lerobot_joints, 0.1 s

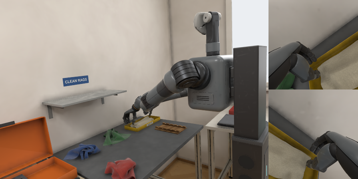R joints 44 44 -51 65 40 -37 34, 752 -297 59, 13 1 -99, 99 6 13, 28, tips 17 25 124, 26 69 125, 6 69 125, -15 69 121. L joints 62 2 -69 41 17 -55 77, 731 -55 54, 12 1 -99, -99 -11 -12, 29, tips 17 -25 124, 26 -69 125, 6 -71 125, -15 -69 121. Torso joints 695. Base. Camera -297 928 502, 69 -71 -13, -72 -69 -8
{"right_j1.pos": 44.1, "right_j2.pos": 44.2, "right_j3.pos": -51.1, "right_j4.pos": 65.3, "right_j5.pos": 40.4, "right_j6.pos": -36.7, "right_j7.pos": 34.4, "right_grip.pos": 29, "right_thumb_x.pos": 17.0, "right_thumb_y.pos": 24.6, "right_thumb_z.pos": 123.7, "right_index_x.pos": 25.5, "right_index_y.pos": 68.7, "right_index_z.pos": 124.5, "right_middle_x.pos": 5.6, "right_middle_y.pos": 69.2, "right_middle_z.pos": 124.8, "right_ring_x.pos": -14.5, "right_ring_y.pos": 68.9, "right_ring_z.pos": 121.2, "left_j1.pos": 61.9, "left_j2.pos": 2.3, "left_j3.pos": -68.7, "left_j4.pos": 41.1, "left_j5.pos": 17.5, "left_j6.pos": -54.8, "left_j7.pos": 77.1, "left_grip.pos": 30, "left_thumb_x.pos": 17.0, "left_thumb_y.pos": -24.5, "left_thumb_z.pos": 123.9, "left_index_x.pos": 25.5, "left_index_y.pos": -69.2, "left_index_z.pos": 124.9, "left_middle_x.pos": 5.6, "left_middle_y.pos": -71.2, "left_middle_z.pos": 124.9, "left_ring_x.pos": -14.6, "left_ring_y.pos": -69.4, "left_ring_z.pos": 121.2, "t1.pos": 694.6, "forward.pos": 0.0, "left.pos": 0.0, "turn_left.pos": 0.0}

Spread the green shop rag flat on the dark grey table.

{"right_j1.pos": 42.8, "right_j2.pos": 47.8, "right_j3.pos": -50.8, "right_j4.pos": 71.0, "right_j5.pos": 39.1, "right_j6.pos": -37.1, "right_j7.pos": 37.1, "right_grip.pos": 30, "right_thumb_x.pos": 17.0, "right_thumb_y.pos": 24.2, "right_thumb_z.pos": 123.8, "right_index_x.pos": 25.2, "right_index_y.pos": 68.5, "right_index_z.pos": 124.5, "right_middle_x.pos": 5.6, "right_middle_y.pos": 69.4, "right_middle_z.pos": 124.7, "right_ring_x.pos": -14.2, "right_ring_y.pos": 69.1, "right_ring_z.pos": 121.2, "left_j1.pos": 60.0, "left_j2.pos": 7.1, "left_j3.pos": -67.3, "left_j4.pos": 51.3, "left_j5.pos": 14.5, "left_j6.pos": -59.7, "left_j7.pos": 78.3, "left_grip.pos": 30, "left_thumb_x.pos": 17.1, "left_thumb_y.pos": -24.2, "left_thumb_z.pos": 123.9, "left_index_x.pos": 25.2, "left_index_y.pos": -69.4, "left_index_z.pos": 124.9, "left_middle_x.pos": 5.6, "left_middle_y.pos": -69.3, "left_middle_z.pos": 124.9, "left_ring_x.pos": -14.2, "left_ring_y.pos": -69.6, "left_ring_z.pos": 121.2, "t1.pos": 694.0, "forward.pos": 0.0, "left.pos": 0.0, "turn_left.pos": 0.0}
